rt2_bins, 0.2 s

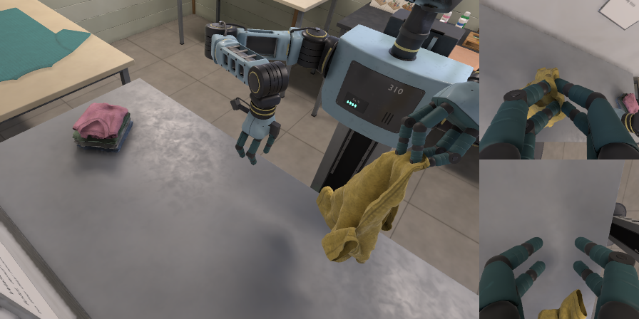R 407 -171 222, 0 0 -100, -100 0 0, 40, tips 19 -28 131, 19 28 131, -19 28 131, -19 -28 131. L 427 138 456, 64 -23 -73, 15 -90 41, 0, tips 19 -1 128, 19 -10 133, -19 -5 132, -19 10 131. Base. Camera 883 108 787, -56 -38 -74, -64 77 9

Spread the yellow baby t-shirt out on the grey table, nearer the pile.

0 128 128 128 128 128 128 163 128 128 128 128 128 128 128 128 128 128 128 128 127 125 132 124 125 130 255 128 128 128 128 128 128 128 128 128 128 128 128 128 128 128
